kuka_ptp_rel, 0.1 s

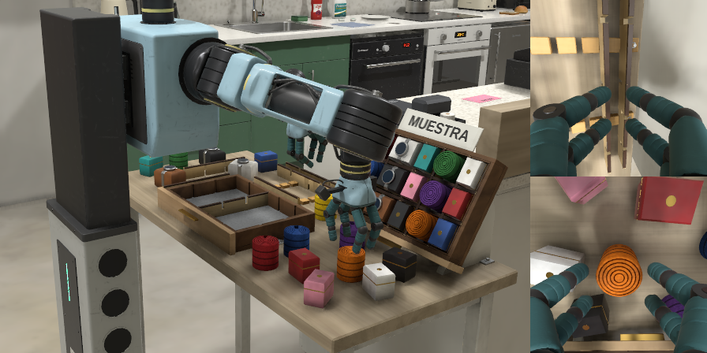R joints 64 79 -89 132 -111 75 146, 331 -274 87, 0 0 -100, 0 100 0, 55, tips 19 -36 131, 19 35 131, -19 35 131, -19 -35 131. L joints 79 41 -97 86 -113 63 53, 582 196 91, 31 0 -95, 95 1 31, 13, tips 19 15 131, 19 -15 131, -19 -15 131, -19 15 131. Torso joints 703. Base. Camera -554 -1282 662, 53 79 -32, 83 -55 1

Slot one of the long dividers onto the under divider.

R: GRIP(55.3)
L: PTP_REL {A1 -0.54, A2 -0.29, A3 -0.18, A4 -0.61, A5 -0.31, A6 -0.61, A7 -0.03}
L: GRIP(13.3)
